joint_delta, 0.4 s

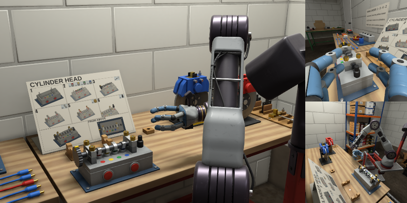R joints 109 34 116 69 99 -62, 410 -446 172, 100 8 -5, 8 -100 -1, 53, tips 19 -35 147, 18 34 147, -18 34 147, -18 -34 147. Torso joints 277. Base. Camera 550 650 591, -11 -95 -30, -99 12 -1

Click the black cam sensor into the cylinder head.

R511458483500530554506t500497500i500503500m500504500r500496500 B500500500
